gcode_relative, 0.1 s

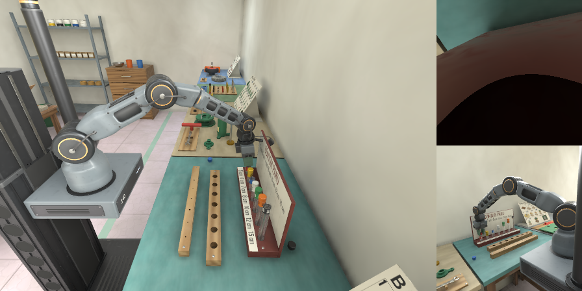R 656 158 877, 17 -1 -99, -2 -100 0, 23. Base. Camera 496 -596 1388, 3 87 -50, 100 -2 2

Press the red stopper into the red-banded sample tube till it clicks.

G91 G1 X0.3 Y-0.2 Z-0.6 A0.1 B-0.2 C0.1 S0.4
